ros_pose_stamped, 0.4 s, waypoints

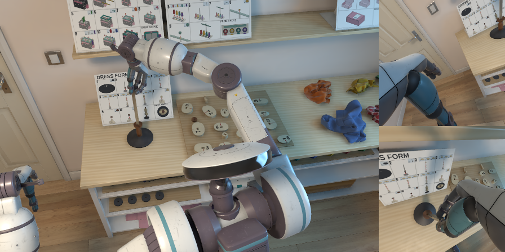R 879 95 1156, -22 40 -89, 44 -77 -46, 6, tips 20 42 153, 30 70 155, 6 66 154. L 503 597 1106, 0 0 -100, -100 0 0, 119, tips 22 14 152, 30 -130 154, 6 -130 154. Base. Camera -305 301 2150, 63 -27 -73, -38 -92 1
right_pose: {position: {x: 0.8790, y: 0.0947, z: 1.1558}, orientation: {x: -0.940, y: -0.245, z: 0.055, w: 0.229}}
right_gripper: {position: 0.0055}
right_thumb: {thumb_x: 0.0198, thumb_y: 0.0422, thumb_z: 0.1532}
right_index: {index_x: 0.0305, index_y: 0.0699, index_z: 0.1551}
right_middle: {middle_x: 0.0057, middle_y: 0.0664, middle_z: 0.1538}
left_pose: {position: {x: 0.5028, y: 0.5968, z: 1.1056}, orientation: {x: 0.707, y: -0.708, z: 0.002, w: 0.001}}
left_gripper: {position: 0.1190}
left_thumb: {thumb_x: 0.0215, thumb_y: 0.0137, thumb_z: 0.1519}
left_index: {index_x: 0.0299, index_y: -0.1297, index_z: 0.1536}
left_middle: {middle_x: 0.0058, middle_y: -0.1302, middle_z: 0.1545}
base: {forward: 0.0000, left: 0.0000, turn_left: 0.000}

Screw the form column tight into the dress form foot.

right_pose: {position: {x: 0.8746, y: 0.0980, z: 1.1558}, orientation: {x: -0.959, y: 0.160, z: -0.038, w: 0.231}}
right_gripper: {position: 0.0002}
right_thumb: {thumb_x: 0.0234, thumb_y: 0.0515, thumb_z: 0.1509}
right_index: {index_x: 0.0293, index_y: 0.0621, index_z: 0.1521}
right_middle: {middle_x: 0.0057, middle_y: 0.0654, middle_z: 0.1525}
left_pose: {position: {x: 0.5029, y: 0.5968, z: 1.1058}, orientation: {x: 0.707, y: -0.707, z: 0.000, w: 0.000}}
base: {forward: -0.0001, left: 0.0000, turn_left: 0.000}
